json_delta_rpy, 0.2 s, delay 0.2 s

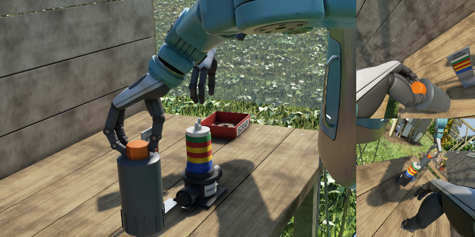R 423 -248 176, 0 0 -100, 25 97 0, 69, tips 15 4 125, 21 88 125, 4 89 125. L 487 221 207, 1 0 -100, -100 0 -1, 32, tips 16 -23 124, 22 -69 125, 4 -72 125. Base. Camera 264 1024 509, 17 -94 -30, -98 -17 -5

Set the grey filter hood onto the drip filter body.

{"left": {"position": {"x": -9.7, "y": -28.8, "z": 34.7}, "rotation": {"roll": -0.2, "pitch": 0.0, "yaw": 10.8}, "grip": 0.18}}
